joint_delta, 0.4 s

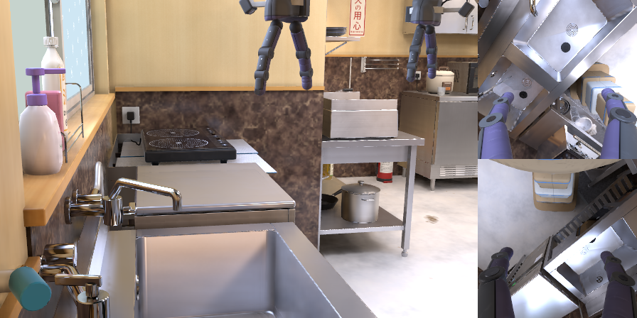R joints 153 -19 -106 71 -74 67 91, 282 36 1208, 0 0 -100, 0 100 0, 126, tips 0 -74 146, 0 74 147. L joints 150 -3 128 82 70 62 -69, 387 414 1200, 0 0 -100, 0 -100 0, 126, tips 0 74 146, 0 -74 147. Torso joints 522. Camera -36 1153 1250, 56 -81 -20, -82 -57 1

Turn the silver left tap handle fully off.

R501498498498501502499500 L442495396532459384403471t500483500i500521501
